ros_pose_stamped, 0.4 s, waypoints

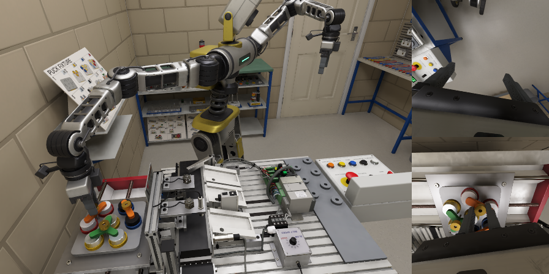R -9 -744 990, 0 0 -100, -75 67 0, 25. L 397 245 1162, 0 0 -100, 0 100 0, 110. Base. Camera 509 -959 1485, -46 72 -53, 86 52 -4
right_pose: {position: {x: -0.0089, y: -0.7444, z: 0.9900}, orientation: {x: -0.409, y: 0.913, z: 0.001, w: 0.002}}
right_gripper: {position: 0.0246}
left_pose: {position: {x: 0.3971, y: 0.2455, z: 1.1615}, orientation: {x: 0.000, y: -1.000, z: 0.000, w: 0.000}}
left_gripper: {position: 0.1100}
base: {forward: 0.0000, left: 0.0000, turn_left: 0.000}

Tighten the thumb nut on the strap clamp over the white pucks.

right_pose: {position: {x: -0.0098, y: -0.7464, z: 0.9899}, orientation: {x: 0.047, y: 0.999, z: 0.001, w: 0.002}}
right_gripper: {position: 0.0146}
left_pose: {position: {x: 0.3971, y: 0.2448, z: 1.1624}, orientation: {x: 0.000, y: -1.000, z: 0.000, w: 0.000}}
